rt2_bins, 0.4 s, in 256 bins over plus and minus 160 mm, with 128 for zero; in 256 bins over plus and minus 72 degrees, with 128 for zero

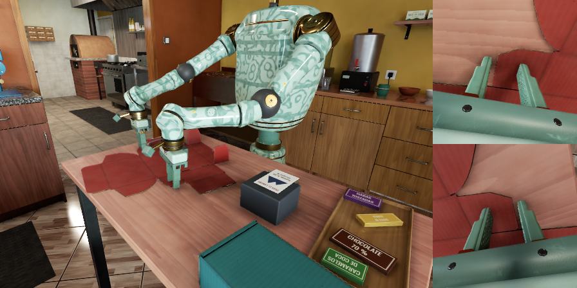R 570 -167 15, -1 9 -100, 3 -100 -9, 36. L 558 175 14, 1 -6 -100, 3 -100 6, 37. Base. Camera 788 832 414, -47 -80 -37, -86 50 2

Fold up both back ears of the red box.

0 128 132 143 132 128 128 173 128 124 142 124 128 128 176 128 128 128
